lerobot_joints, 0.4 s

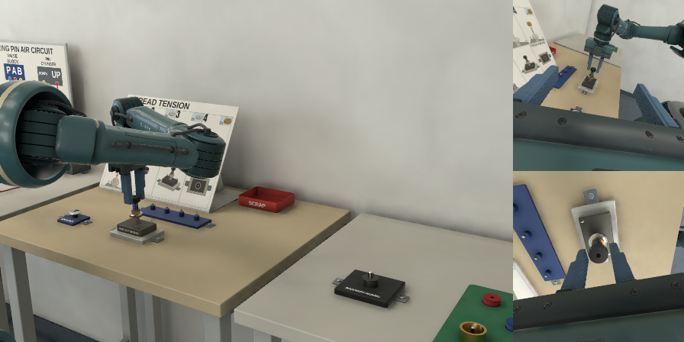R joints 70 41 -72 107 -102 100 163, 436 -164 100, -1 -1 -100, -98 18 1, 32. L joints 29 36 -8 94 -57 84 -59, 456 165 242, -3 -100 -7, -100 2 6, 110. Torso joints 418. Base. Camera -757 -913 574, 90 33 -29, 34 -94 -1
{"right_j1.pos": 70.3, "right_j2.pos": 40.8, "right_j3.pos": -71.9, "right_j4.pos": 106.9, "right_j5.pos": -102.4, "right_j6.pos": 99.7, "right_j7.pos": 163.0, "right_grip.pos": 29, "left_j1.pos": 29.2, "left_j2.pos": 36.1, "left_j3.pos": -8.4, "left_j4.pos": 94.2, "left_j5.pos": -56.9, "left_j6.pos": 84.1, "left_j7.pos": -58.6, "left_grip.pos": 100, "t1.pos": 418.1, "forward.pos": 0.0, "left.pos": 0.0, "turn_left.pos": 0.0}

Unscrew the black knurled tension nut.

{"right_j1.pos": 70.3, "right_j2.pos": 40.8, "right_j3.pos": -72.0, "right_j4.pos": 107.0, "right_j5.pos": -102.6, "right_j6.pos": 99.6, "right_j7.pos": 162.0, "right_grip.pos": 0, "left_j1.pos": 29.2, "left_j2.pos": 36.0, "left_j3.pos": -8.4, "left_j4.pos": 94.2, "left_j5.pos": -56.9, "left_j6.pos": 84.1, "left_j7.pos": -58.6, "left_grip.pos": 100, "t1.pos": 418.1, "forward.pos": -0.2, "left.pos": 0.1, "turn_left.pos": 0.0}
